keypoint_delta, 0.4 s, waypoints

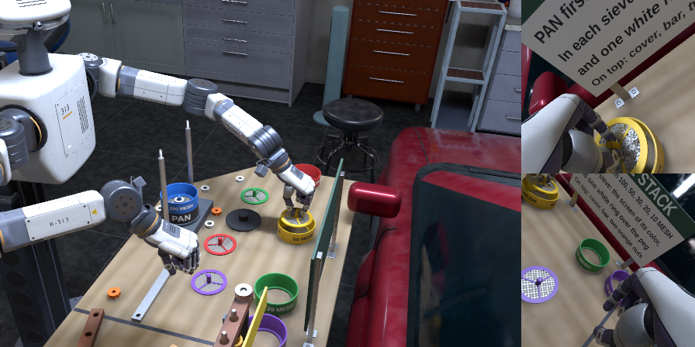R -151 764 831, 0 100 0, 100 0 7, 11, tips 15 28 125, 15 66 125, 6 43 74, -10 40 66, -21 39 60. L 125 840 1151, 0 100 0, -96 0 28, 1, tips 15 -34 124, 17 -55 125, 6 -45 63, -10 -43 56, -22 -42 51. Base. Camera 917, 1 53 85, 100 -3 0

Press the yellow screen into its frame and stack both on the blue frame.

R500500500495500500504500500t500500500i501500500m500500500r500500500l500500500 L500554501505500499497500502t501490497i501510497m500500500r500500500l501500500
